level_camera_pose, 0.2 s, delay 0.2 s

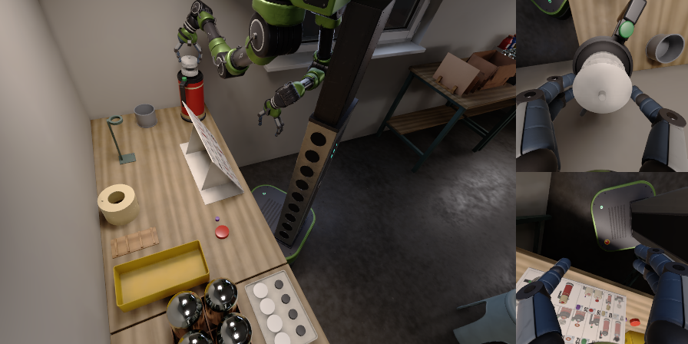R 150 872 1084, 0 100 0, 81 0 -58, 92, tips 0 -55 146, 12 54 147, -12 54 147. L -275 697 1356, 0 100 0, -98 0 -19, 73, tips 0 46 145, 12 -44 147, -12 -44 147. Base. Camera 1041, 8 74 67, 99 -11 0
R537718521500600500581500442092t500500500i500500500m500500500 L431674589500600500402500481073t500500500i500500500m500500500 B500500500

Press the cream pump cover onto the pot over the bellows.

L431665589500600500402500481085t500506500i500493500m500493500
